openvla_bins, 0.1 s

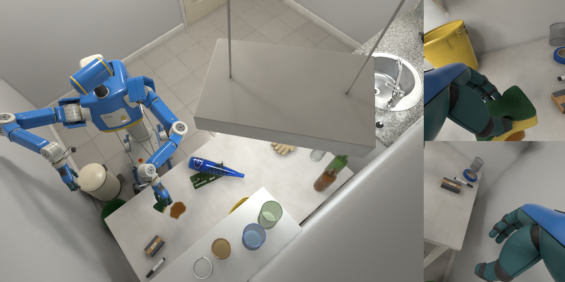R -725 218 1463, 8 44 89, 31 84 -44, 48, tips 15 15 124, 21 78 126, 4 79 125. L -275 340 1508, -11 70 70, -87 -41 28, 35, tips 15 -21 125, 21 -70 126, 4 -72 126. Base. Camera 2451, -8 -44 -89

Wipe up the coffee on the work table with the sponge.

128 128 128 128 128 128 129 128 128 128 128 128 128 128 128 128 129 132 136 128 128 128 53 128 128 128 128 128 128 128 128 128 128 128 128
